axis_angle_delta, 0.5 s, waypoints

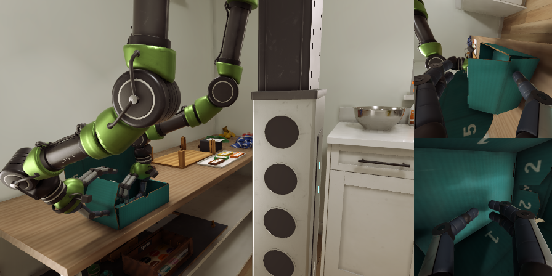R 439 -20 26, 6 59 -81, 8 80 59, 17, tips 0 -17 145, 12 18 146, -12 18 147. L 385 113 120, -9 -96 -25, 2 25 -97, 108, tips 0 64 146, 12 -61 146, -12 -62 147. Base. Camera -219 609 407, 46 -87 -18, -88 -47 -3

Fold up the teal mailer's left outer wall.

right position: -0.2 -0.1 -0.6; rotation: -0.64 0.76 0.10 0.3; gripper: 4.1; thumb: 0.0 -2.5 0.5; index: 0.0 -0.1 0.0; middle: 0.0 0.0 0.0
left position: 0.2 0.9 -0.9; rotation: -1.00 0.10 0.01 9.5; gripper: 8.5; thumb: 0.0 -1.4 0.1; index: 0.0 1.1 0.1; middle: 0.0 1.1 0.1
base: 0.0 0.0 0.0
